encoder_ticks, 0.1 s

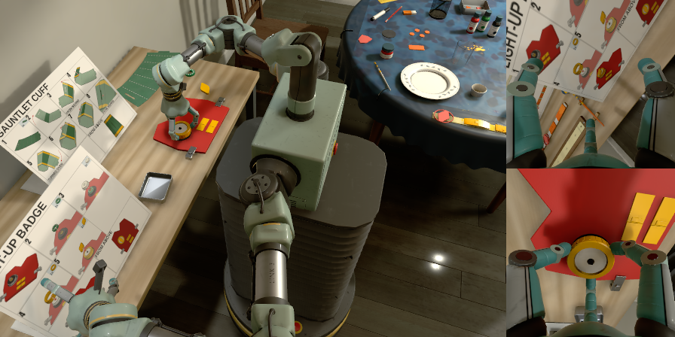R joints 86 35 -89 109 123 -110 -47, 463 -141 834, 0 0 -100, -92 40 0, 64, tips 0 -40 143, 34 20 143, -35 21 144. L joints 71 115 -70 114 -76 50 -147, 370 535 985, 71 -23 -66, -49 -84 -24, 142, tips 0 82 147, 71 -41 147, -71 -41 147. Torso joints 267. Base. Camera -113 730 1876, 21 -59 -78, -95 -32 -1
3031,2444,1039,3288,3442,797,1514,64,0,-40,143,34,20,143,-35,21,144,2857,3360,1250,3348,1182,2622,371,142,0,82,147,71,-41,147,-71,-41,147,267,0,0,2048

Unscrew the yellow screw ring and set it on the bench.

2983,2442,1112,3294,3456,719,1162,49,0,-16,134,6,4,131,-5,3,131,2856,3360,1254,3348,1182,2626,371,142,0,82,147,71,-41,147,-71,-41,147,265,0,0,2048
